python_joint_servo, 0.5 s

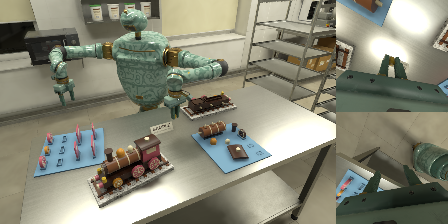R joints 108 56 -96 105 -121 108 104, 498 -284 120, 0 0 -100, -100 -2 0, 63. L joints 104 74 -90 115 128 -112 139, 441 363 119, 0 0 -100, 87 -50 0, 15. Torso joints 254. Base. Camera 1336 672 719, -80 -31 -52, -36 93 -1
right.servo_j([1.883, 0.976, -1.671, 1.841, -2.114, 1.880, 1.810])
right.gripper.move(0.063)
left.servo_j([1.818, 1.283, -1.579, 2.014, 2.236, -1.954, 2.418])
left.gripper.move(0.015)
torso.move(0.254)
base.move(0.000, 0.000, 0.000)

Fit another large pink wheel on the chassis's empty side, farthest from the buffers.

right.servo_j([1.884, 0.975, -1.671, 1.842, -2.114, 1.881, 1.812])
left.servo_j([1.818, 1.285, -1.579, 2.014, 2.236, -1.954, 2.416])
left.gripper.move(0.011)
base.move(0.048, -0.062, 0.266)
